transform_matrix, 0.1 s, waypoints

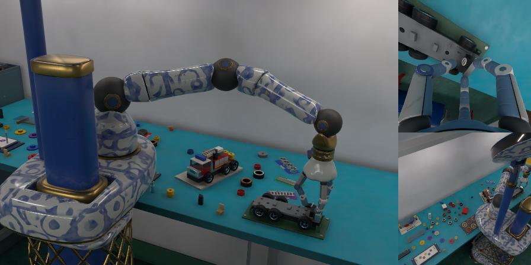R 128 -604 79, 0 2 -100, -12 -99 -2, 38, tips 0 -27 147, 24 14 147, -24 14 147. Base. Camera -1038 -637 757, 88 29 -39, 33 -94 2
matrix: 0.993 -0.117 -0.004 0.128 -0.117 -0.993 0.016 -0.604 -0.006 -0.015 -1.000 0.079; gripper: 0.038; thumb: 0.000 -0.027 0.147; index: 0.024 0.014 0.147; middle: -0.024 0.014 0.147
base: 0.000 0.000 0.000

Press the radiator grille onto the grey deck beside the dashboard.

matrix: 0.993 -0.122 -0.001 0.128 -0.122 -0.992 0.020 -0.606 -0.004 -0.019 -1.000 0.078; gripper: 0.027; thumb: 0.000 -0.019 0.144; index: 0.016 0.009 0.143; middle: -0.016 0.010 0.144
